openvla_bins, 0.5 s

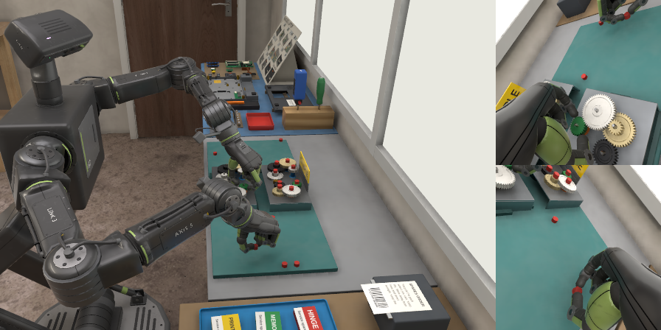R 20 199 1030, -2 87 49, 81 -27 51, 2, tips 18 34 106, 19 57 108, 7 45 63, -10 43 56, -22 42 51. L -11 66 1238, -2 87 49, -83 -29 48, 17, tips 17 -23 108, 18 -67 108, 6 -44 66, -10 -41 59, -22 -40 53. Base. Camera 715, 2 -87 -49

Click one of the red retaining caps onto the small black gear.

102 67 194 127 126 128 1 128 128 128 128 128 128 128 128 128 128 128 128 128 128 128 144 85 155 128 116 122 33 128 125 126 128 131 127 128 128 135 128 129 134 129 129 133 128 128 128
